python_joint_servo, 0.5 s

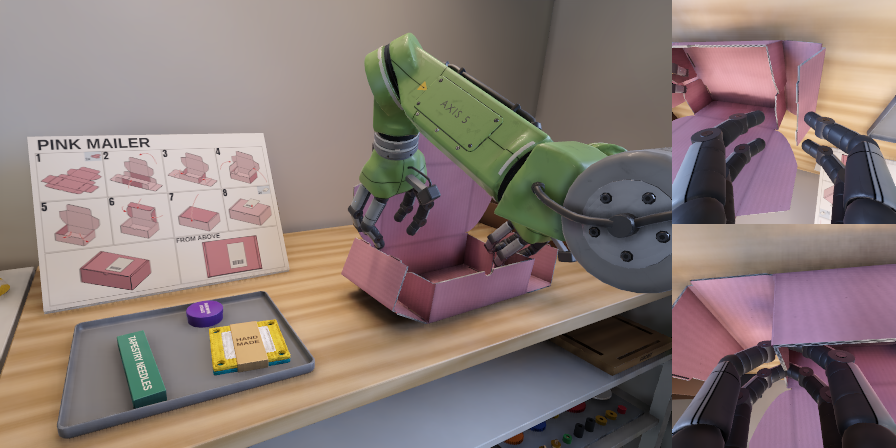R joints -15 -30 59 75 14 -80 -51, 558 -112 55, 62 0 -79, 1 100 1, 0, tips 17 -4 145, 18 9 145, -18 7 146, -18 -3 143. L joints 5 -26 85 56 55 -116 -51, 548 166 149, 36 -25 -90, 4 97 -26, 43, tips 18 30 146, 18 -30 146, -18 -30 147, -18 30 146. Torso joints 677. Base. Camera 15 547 353, 84 -45 -29, -46 -89 3
right.servo_j([-0.254, -0.522, 1.036, 1.317, 0.236, -1.403, -0.897])
right.gripper.move(0.000)
right.move_thumb(0.017, -0.004, 0.145)
right.move_index(0.018, 0.009, 0.145)
right.move_middle(-0.018, 0.007, 0.146)
right.move_ring(-0.018, -0.003, 0.143)
left.servo_j([0.087, -0.454, 1.483, 0.986, 0.966, -2.028, -0.898])
left.gripper.move(0.043)
left.move_thumb(0.018, 0.030, 0.146)
left.move_index(0.018, -0.030, 0.146)
left.move_middle(-0.018, -0.030, 0.147)
left.move_ring(-0.018, 0.030, 0.146)
torso.move(0.677)
base.move(0.000, 0.000, 0.000)

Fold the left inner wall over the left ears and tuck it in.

right.servo_j([-0.252, -0.512, 1.020, 1.296, 0.234, -1.394, -0.905])
right.move_thumb(0.018, 0.010, 0.138)
right.move_index(0.018, -0.011, 0.135)
right.move_middle(-0.018, -0.016, 0.134)
right.move_ring(-0.018, 0.016, 0.134)
left.servo_j([0.410, 0.064, 1.194, 0.455, 1.550, -2.236, -1.069])
